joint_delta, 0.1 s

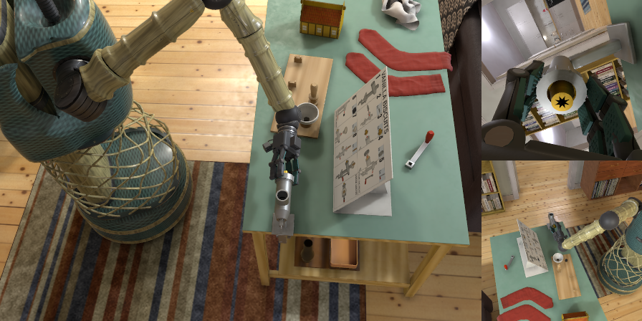R joints 118 -11 -25 105 -65 -70 107, 611 -570 125, -35 -94 -1, 61 -22 -76, 56. Torso joints 492. Base. Camera 416 -1280 1489, 5 51 -86, 97 -25 -9

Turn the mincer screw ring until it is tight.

R485476475498522518741490 B500500500
